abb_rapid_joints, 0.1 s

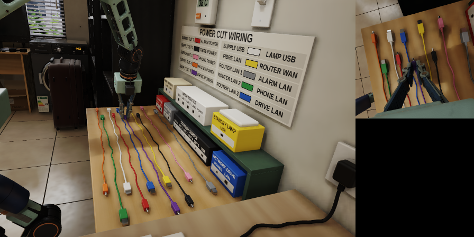R joints -1 48 33 104 -13 26 -58, 466 305 766, -1 33 -94, 100 4 0, 11. Torso joints 288. Camera 307 -653 1129, 36 86 -36, 93 -36 8
MoveAbsJ [-0.8,48.0,32.9,104.3,-13.4,26.2,-57.8], vmax, fine, tool0;
g_MoveTo 10.8;
Set_torso [288.2];

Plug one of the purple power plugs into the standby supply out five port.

MoveAbsJ [-0.9,48.1,32.6,104.3,-13.5,25.8,-57.7], vmax, fine, tool0;
g_MoveTo 0.0;
